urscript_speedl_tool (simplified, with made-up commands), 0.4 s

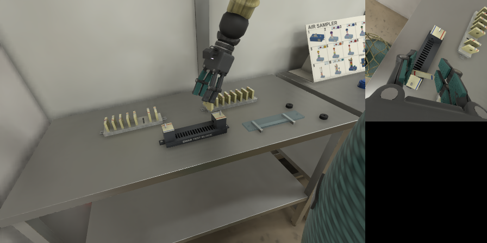R 48 293 579, -44 87 -23, -47 0 88, 51. Base. Camera 457, -5 57 82, 100 10 0

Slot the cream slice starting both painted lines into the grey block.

speedl(in_tool([-0.046, -0.015, 0.041, -0.21, -0.01, 0.40]), a=5)
rq_move(162)
set_base([0.000, 0.000, 0.000])
